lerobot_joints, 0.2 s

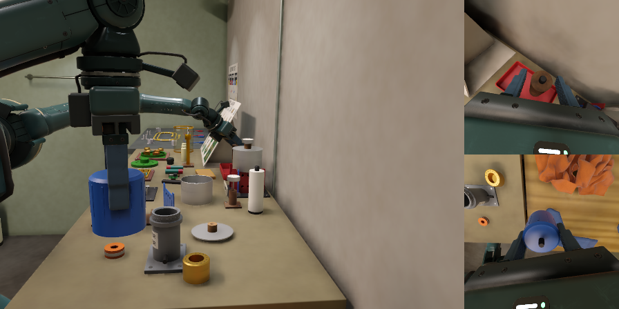R joints 121 55 -92 89 -72 113 -158, 447 -319 1055, 0 0 -100, 27 -96 0, 61. L joints 112 49 -123 55 -98 44 -140, 693 539 960, 68 33 -66, 44 -90 0, 58. Torso joints 266. Base. Camera 541 -732 1181, 10 98 -20, 99 -10 2
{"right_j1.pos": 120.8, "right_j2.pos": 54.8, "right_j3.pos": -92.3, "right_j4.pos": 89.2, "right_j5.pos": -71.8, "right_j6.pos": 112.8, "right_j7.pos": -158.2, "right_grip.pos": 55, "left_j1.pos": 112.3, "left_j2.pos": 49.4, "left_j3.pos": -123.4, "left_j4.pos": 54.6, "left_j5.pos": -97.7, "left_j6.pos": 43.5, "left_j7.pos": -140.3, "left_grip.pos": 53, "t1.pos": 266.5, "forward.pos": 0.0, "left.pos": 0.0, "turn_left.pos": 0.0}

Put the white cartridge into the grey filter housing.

{"right_j1.pos": 120.8, "right_j2.pos": 54.9, "right_j3.pos": -92.3, "right_j4.pos": 89.2, "right_j5.pos": -71.8, "right_j6.pos": 112.8, "right_j7.pos": -158.2, "right_grip.pos": 47, "left_j1.pos": 115.9, "left_j2.pos": 48.9, "left_j3.pos": -122.0, "left_j4.pos": 54.4, "left_j5.pos": -96.6, "left_j6.pos": 48.1, "left_j7.pos": -142.7, "left_grip.pos": 53, "t1.pos": 266.5, "forward.pos": -0.2, "left.pos": -0.1, "turn_left.pos": 0.0}
